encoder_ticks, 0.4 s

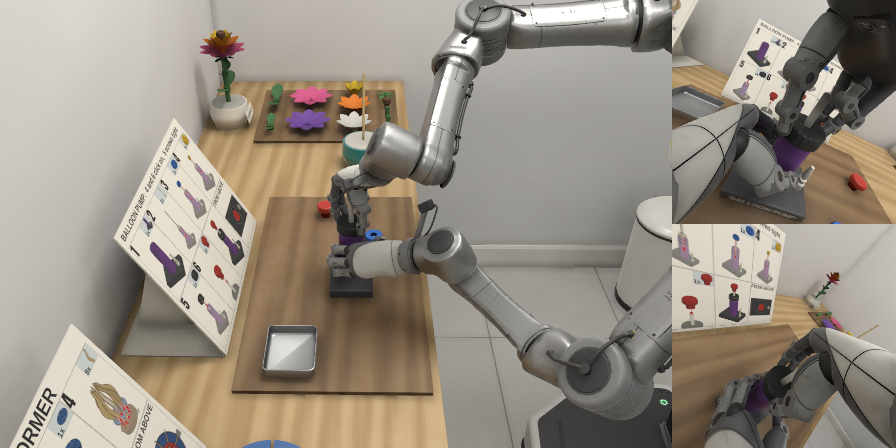R joints 89 18 -96 81 66 -94 136, 701 12 147, 0 -1 -100, 62 -78 1, 48, tips 13 18 134, 26 81 135, 7 83 135, -11 47 60. L joints 31 27 -57 92 -19 -42 139, 701 9 80, 43 -76 -50, -87 -49 0, 38, tips 14 -22 134, 25 -75 135, 7 -79 135, -11 -78 131. Torso joints 721. Base. Camera 569 1084 906, 12 -81 -58, -99 -14 -2
3059,2250,960,2974,2793,981,3597,48,13,18,134,26,81,135,7,83,135,-11,47,60,2401,2355,1400,3092,1834,1572,3634,38,14,-22,134,25,-75,135,7,-79,135,-11,-78,131,721,0,0,2048

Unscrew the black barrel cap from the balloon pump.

3059,2394,891,3144,2603,1293,3270,34,16,50,126,24,66,132,6,68,131,-11,47,60,2396,2351,1401,3079,1829,1578,3637,24,14,-56,123,23,-56,130,6,-67,132,-11,-72,130,722,0,0,2048
